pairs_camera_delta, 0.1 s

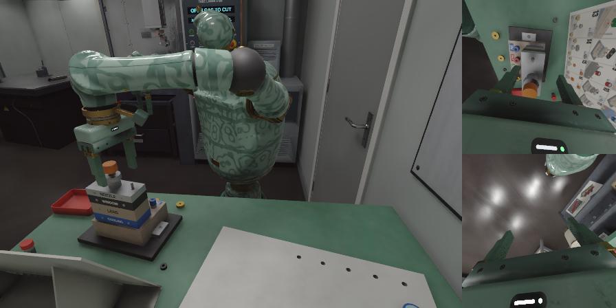R -402 -210 1152, 2 90 44, 61 34 -71, 110. L -258 40 558, 2 90 44, -42 41 -81, 76. Base. Camera 497, -2 -90 -44

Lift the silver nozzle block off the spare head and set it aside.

R: position x=+0 y=+0 z=+0 rotation rx=-0.1 ry=+0.0 rz=+0.0 | L: position x=-24 y=-31 z=+7 rotation rx=-0.1 ry=-5.8 rz=-2.9 | base forward=+0 left=+0 turn_left=+0.0
